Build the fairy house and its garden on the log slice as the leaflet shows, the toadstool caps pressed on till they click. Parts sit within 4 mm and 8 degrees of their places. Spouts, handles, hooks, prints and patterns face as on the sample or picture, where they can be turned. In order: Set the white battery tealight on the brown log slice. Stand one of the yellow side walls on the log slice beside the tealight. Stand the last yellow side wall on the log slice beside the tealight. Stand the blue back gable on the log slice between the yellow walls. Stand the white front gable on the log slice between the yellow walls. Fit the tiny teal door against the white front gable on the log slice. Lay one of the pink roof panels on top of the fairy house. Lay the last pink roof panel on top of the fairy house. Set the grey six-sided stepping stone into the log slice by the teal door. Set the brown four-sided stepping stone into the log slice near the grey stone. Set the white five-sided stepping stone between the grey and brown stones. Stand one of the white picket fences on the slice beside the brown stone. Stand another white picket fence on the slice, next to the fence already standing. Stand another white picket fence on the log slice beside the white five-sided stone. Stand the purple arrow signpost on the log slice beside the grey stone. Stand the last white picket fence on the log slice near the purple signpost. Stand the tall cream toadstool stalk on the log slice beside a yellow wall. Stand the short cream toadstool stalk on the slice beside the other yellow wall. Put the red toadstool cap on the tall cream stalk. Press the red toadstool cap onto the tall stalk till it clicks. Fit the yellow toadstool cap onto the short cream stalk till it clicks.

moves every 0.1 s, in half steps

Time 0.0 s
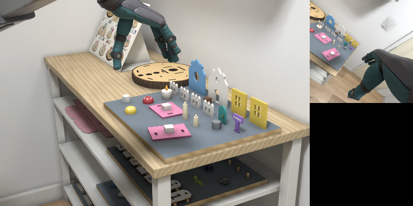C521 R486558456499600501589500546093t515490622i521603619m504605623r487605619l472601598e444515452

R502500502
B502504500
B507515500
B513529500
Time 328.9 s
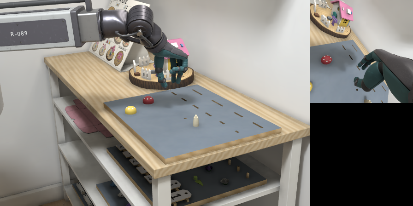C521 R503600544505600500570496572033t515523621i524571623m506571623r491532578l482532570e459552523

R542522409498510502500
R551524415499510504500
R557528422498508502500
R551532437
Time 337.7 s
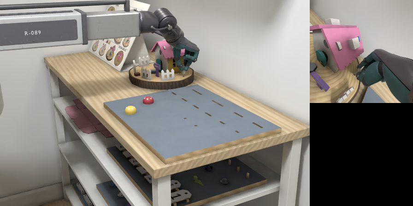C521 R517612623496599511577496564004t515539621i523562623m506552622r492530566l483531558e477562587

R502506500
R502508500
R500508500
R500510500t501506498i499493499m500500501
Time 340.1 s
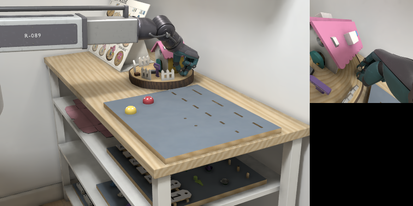C521 R517616622494598519583495555000t515540621i524562623m506548620r492529565l483531557e475567585

R504510499501486506500
R504510499501486504500
R504510499500488502500
R502510500500492502500
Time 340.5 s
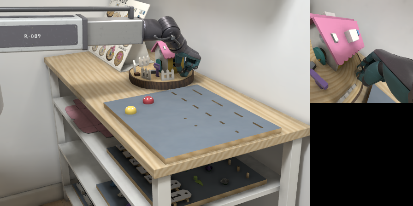C521 R517617622490598519578496563000t515540621i523563623m506548620r492529565l483531557e480567583

R502508500500496502500
hold
R500506502500498500500
hold
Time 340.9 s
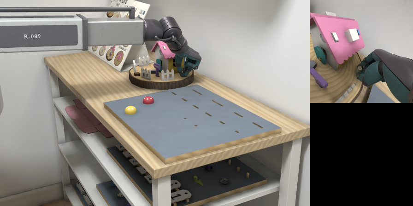C521 R517617622489598519577496564000t515540621i523563623m506548620r492529565l483531557e480568583

hold
Rt503511495i499489497l501500500
R500504500t501504498i500496499m500499499r500500499l501500500
R500502502t500499500i500501500m500501500r500500501l500500501
Rr500500501l500500501
R502500502t500499500i499501500m500501500r499500500
R502498502m500502500r500500499
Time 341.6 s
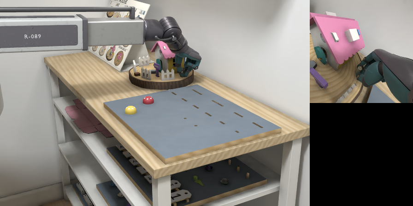C521 R517617622489598519577496564003t515538621i524565623m506548620r492529565l483531558e480567583

R502496502t501498500i500503500m500504500
R502492500t501493500i500506500m500510501r500500503l500500503
R502486500t501489500i500508500m500516502r500499505l500500505
R502480500t500491501i500505500m500514502r499501509l500501508
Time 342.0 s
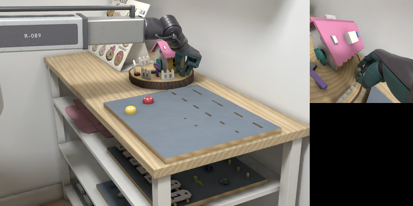C521 R517615623489598519577496564019t516531621i523570623m506559621r492529568l482531560e481566583

R502476498t499495501i500501500r499502507l500500504
R503474495m500504501l500500505
R500464488i500498500r500501504l500501505
R495456483i500497500r500501503l500501505
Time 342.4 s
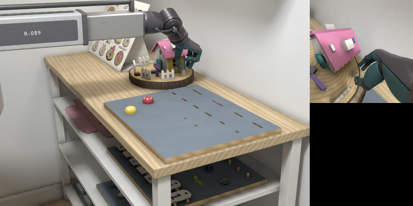C521 R517609621489598519577496564029t515526622i523571623m506568623r492531576l482531567e481560582

R490462481l500501502
R491476483l500501502
R496490489
hold
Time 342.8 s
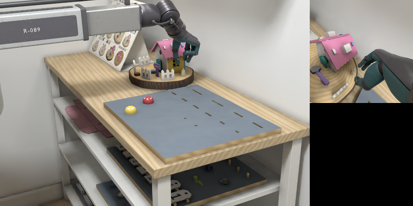C521 R515603618489598519577496564028t515526622i523569623m506568623r492532578l482532570e478555579

hold
hold
R500500500i500502500
Rt500492502i499510501m500493496
Rt500479502i497523499m499482487
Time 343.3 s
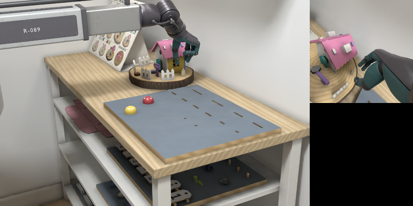C521 R515603618489598519577496564033t515522623i523575624m506564621r492532578l482533570e478555579

Rt500470500i495529496m499475475
Rt500473498i493523495m500480476
Rt500483498i495513496m501487481
hold
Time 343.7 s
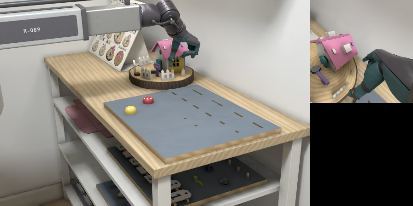C521 R515603618489598519577496564064t515492622i516603619m506539593r492532578l482533570e478555579

Rm501496493
Rm500498495
R497496493500498500500t500503500i500497501
R486488478500494498500t500507500i499494502m500500498
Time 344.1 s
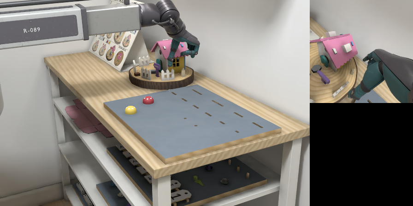C521 R515602617489598519576496565062t515492622i516602619m506536587r492532578l482533570e478555579

R477486464499488492500t500510500i499491503
R469494455498478488500t500510500i499490503
R466502451497472486500t500509497i500490497
R468506451497470486500t500511490i500489491
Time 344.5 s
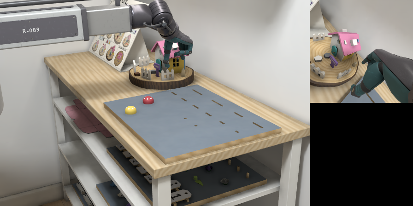C521 R508601607496599516563490577043t515505621i515589621m506536587r492532578l482533570e472554569

R468508451495468487500t500510487i501490485
R468508451495468487500t501508489i502492487
R468510451495468485500t501505493i501497493
R468512451493468487500t500502499i500499500
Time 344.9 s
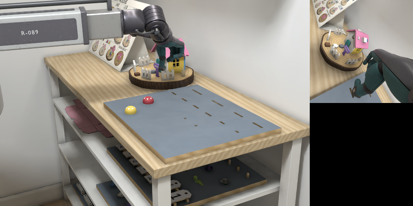C521 R501603596504599513541487590028t516515608i516579606m506536587r492532578l482533570e467556559

R468514451493468487500t500506498i500495499m500499498r500499498l501500499
R469514453492468487500t500501499i500499499m500500501r500499500l500500501
R467516453492470487500t500505498i500496498m500499499r500499498l500500499
R469516453492470487500t501509497i501492496m500498496r500499496l501499496
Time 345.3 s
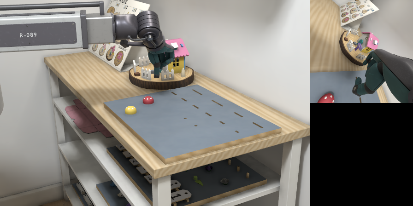C521 R494606586511599510520488597023t516518607i516577606m506536586r492531578l482532570e462558550

R469516453490468490500t500500499i500501500m500500501r500501500l500500501
R471518453490468490500t500497500m500501502
R471522455490470490500r500501502l500501502
R471524453488470488500i500502500l500501501
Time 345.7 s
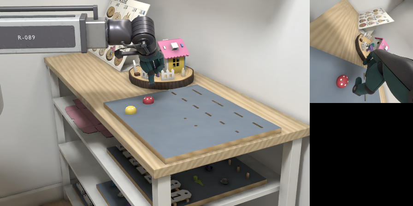C521 R487610574519598506492495600023t516519606i516578606m506536587r492532578l482532570e459560542

R476530458488474490500
R483540465493484495500
R494538477496492499500
R500528492
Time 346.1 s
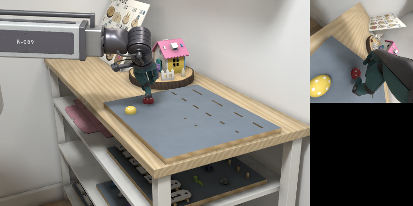C521 R484618568523597504481500598023t516519606i517578605m506536587r492532578l481533570e456565538

R504516499
hold
hold
hold
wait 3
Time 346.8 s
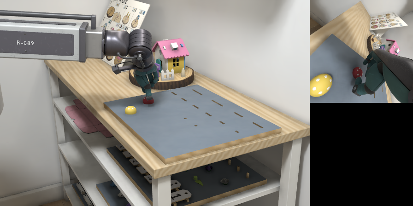C521 R484619568523597504481500598023t516519606i517578605m506536587r492532578l481533570e457566538

R504510501
R506520501500498500500
R508522500
R506518501
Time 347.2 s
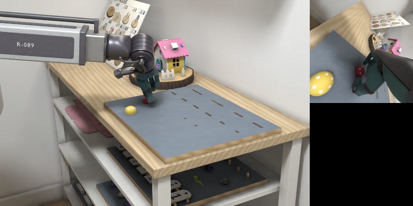C521 R485623568523597504480500598023t516519606i517578605m506536587r492532578l481533570e458569538

R504514501
R502510502
hold
R502502500
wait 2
Rt501503499i500497501
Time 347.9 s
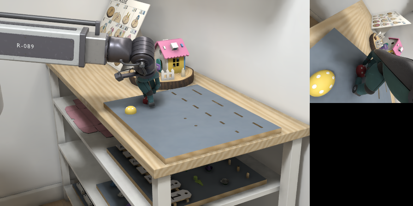C521 R485625568523597504480500598023t516519606i516578605m506536587r492532578l481533570e458571538

Rt501504498i500495500
Rt501504498
Rt501504499i501495500
Rt501505499i501495500
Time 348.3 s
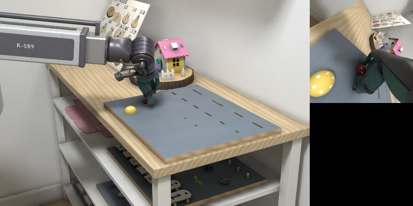C521 R485625568523597504480500598018t517523604i517575605m506536587r492532578l481533570e458571538

Rt500504500
Rt500502500i500498500
R502502500i501496499m500500499r500499499
Rt500505498i501492497m500498496r500499496l501499497
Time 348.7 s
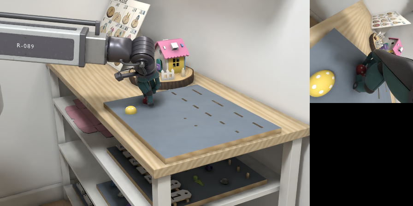C521 R485624568523597504480500598014t517525604i517572605m506536587r492532578l481533570e458571538

Rt501508497i502489496l502499496
Rt501509497m500498496r500499496
Rt501510497m500498496r500499496l502500496
Rt501509497i501492497m500498496r500499496l501499496
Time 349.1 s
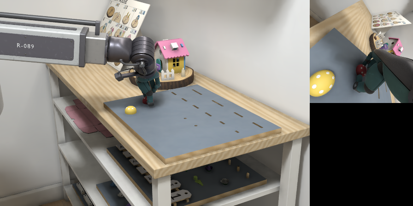C521 R485625568523597504480500598012t517525604i518571605m506533581r492530574l483532565e458571538

Ri501491497m500499496r500499496l501499496
Rt501510496m501499496r500499496l501499496
R500494502t501507497i501494498m501499496r500499496l501500496
R499480504t501504498i500496499m500499496r500499496
